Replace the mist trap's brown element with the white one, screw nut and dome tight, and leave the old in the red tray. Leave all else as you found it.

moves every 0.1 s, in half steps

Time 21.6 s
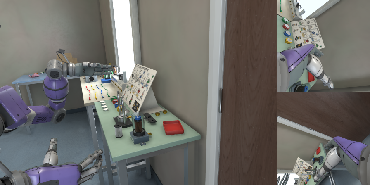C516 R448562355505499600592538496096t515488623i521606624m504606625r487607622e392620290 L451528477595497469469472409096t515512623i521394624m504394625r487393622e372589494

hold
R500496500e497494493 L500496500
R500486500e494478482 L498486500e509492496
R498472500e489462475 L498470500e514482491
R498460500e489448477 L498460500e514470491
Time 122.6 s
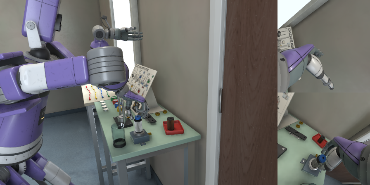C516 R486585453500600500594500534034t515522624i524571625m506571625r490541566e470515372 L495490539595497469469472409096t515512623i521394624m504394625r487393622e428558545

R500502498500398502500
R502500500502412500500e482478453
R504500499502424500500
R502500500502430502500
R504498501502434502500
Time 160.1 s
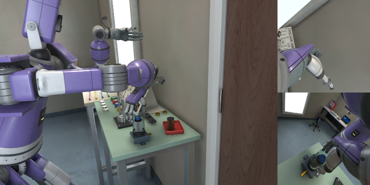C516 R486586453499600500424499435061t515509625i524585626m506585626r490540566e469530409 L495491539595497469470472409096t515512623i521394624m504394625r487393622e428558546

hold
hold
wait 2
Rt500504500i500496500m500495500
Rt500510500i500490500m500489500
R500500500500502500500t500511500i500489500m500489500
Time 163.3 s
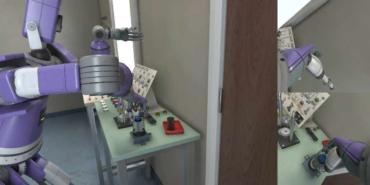C516 R486587453500600500578500563050t515514624i524579626m506580626r490543556e468519364 L495491539595497469470472409096t515512623i521394624m504394625r487393622e428558546

R500498500498538500500
R500498500498538500500
R500498500500538500500
R500498498500538500500
R500498498500538500500e507500532
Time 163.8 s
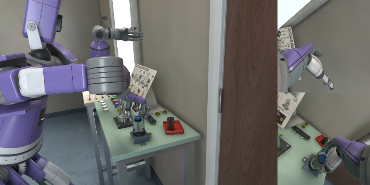C516 R486587453500600501594500533050t512514624i525579626m506580626r490543556e470520371 L495491539595497469470472409096t515512623i521394624m504394625r487393622e428558546

R500498498498538500500t508539489
R500498498498532500500t510538489i496481496
R500498498500522502500
R500498498500516502500t511537490i496482496m499480494
R500498498500514500500
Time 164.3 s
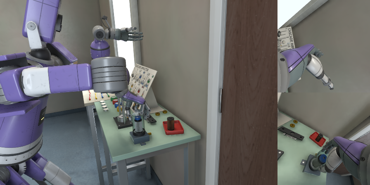C516 R486587453500600500599500510050t510514624i525578625m507580626r490543556e471521377 L495491539595497469470472409096t515512623i521394624m504394625r487393622e428558546

R500500500500498500500t513536490
Rt514536490
Rt515537490
hold
hold
Rt511528494i497487498m499485496
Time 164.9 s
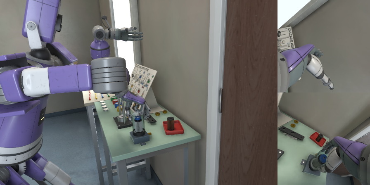C516 R486587453500600500599500513050t511514624i525578625m506580626r490543556e471521377 L495491539595497469470472409096t515512623i521394624m504394625r487393622e428558546

Rt504510499i499495499m500495499
Rt500499500i500501500m500501500
Rt500499500i500501500m500501500
Rt501499500i500502500m500501500
Rt501499500i500502500m500502500
Rt502494500i499505500m500505500r500499502
R500496500t503490500i499510500m500510500r500499505
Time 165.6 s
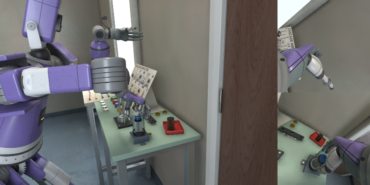C516 R486587453500600500599500511058t511510624i525582625m506584626r490543556e471521377 L495491539595497469470472409096t515512623i521394624m504394625r487393622e428558546

R500474500t503493500i499507500m500507500r500497506
R500448498t502498500i499503500m500502500r500498506
R499422494504500501500t502501500m500498500r500499505e492452482
R502406484510500502500e486450464
R504404462522500503500t501501500r500500502e473464418
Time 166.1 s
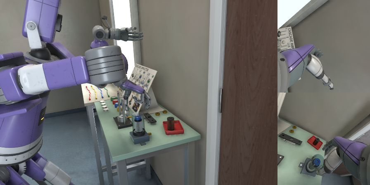C516 R486574453500600502599500511070t514504624i523589625m506589626r490540564e470513372 L495491539595497469469472409096t515512623i521394624m504394625r487393622e428558546

R505410440536500504500e456486377
R508420426544500504500e438504359
R508430426546500506500
R507450442536500506500
R505466460526500504500
